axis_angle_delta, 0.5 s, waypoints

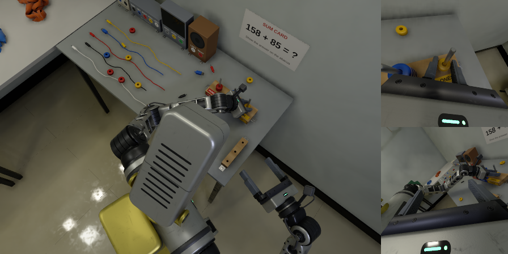R 331 -62 320, 4 100 -7, 90 -7 -44, 110. L 576 198 58, 73 -17 -67, -22 -98 0, 31. Base. Camera 45 -113 1092, 23 33 -92, 83 -56 1

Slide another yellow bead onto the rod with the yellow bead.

left position: 0.0 0.0 -0.9; rotation: 0.67 0.74 0.04 0.3; gripper: 5.0
base: 0.0 0.0 0.0
